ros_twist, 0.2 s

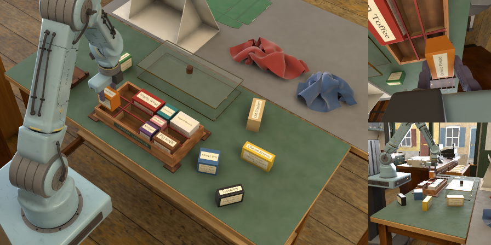R 462 141 118, 0 0 -100, -100 1 0, 41. Base. Camera -266 -661 1219, 53 37 -76, 60 -80 3

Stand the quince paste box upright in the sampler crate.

twist: {linear: {x: 0.004, y: -0.001, z: -0.060}, angular: {x: 0.00, y: 0.02, z: 0.02}}
gripper: {position: 0.031}
cmd_vel: {linear: {x: 0.000, y: 0.000}, angular: {z: 0.00}}
